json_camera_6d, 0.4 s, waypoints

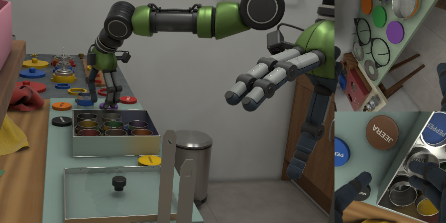R -178 -31 1285, -7 95 29, 69 25 -68, 51, tips 0 -35 146, 12 33 147, -12 33 147. L 117 25 517, -59 78 -21, 52 56 64, 126, tips 0 75 145, 12 -74 147, -12 -74 147. Base. Camera 457, 7 -95 -30
{"right": {"position": [-0.178, -0.031, 1.285], "rotation": [0.720, -0.155, 0.676, 0.690, 0.254, -0.677], "gripper": 0.051, "thumb": [0.000, -0.035, 0.146], "index": [0.012, 0.033, 0.147], "middle": [-0.012, 0.033, 0.147]}, "left": {"position": [0.117, 0.025, 0.517], "rotation": [-0.619, -0.271, 0.737, 0.518, 0.565, 0.643], "gripper": 0.126, "thumb": [0.000, 0.075, 0.145], "index": [0.012, -0.074, 0.147], "middle": [-0.012, -0.074, 0.147]}, "base": [0.000, 0.000, 0.000]}

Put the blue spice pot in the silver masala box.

{"right": {"position": [-0.250, -0.087, 1.443], "rotation": [0.914, -0.057, 0.403, 0.401, 0.296, -0.867], "gripper": 0.051, "thumb": [0.000, -0.035, 0.146], "index": [0.012, 0.033, 0.147], "middle": [-0.012, 0.033, 0.147]}, "left": {"position": [0.117, 0.025, 0.517], "rotation": [-0.620, -0.271, 0.737, 0.517, 0.565, 0.643], "gripper": 0.126, "thumb": [0.000, 0.075, 0.145], "index": [0.012, -0.074, 0.147], "middle": [-0.012, -0.074, 0.147]}, "base": [0.000, 0.000, 0.000]}
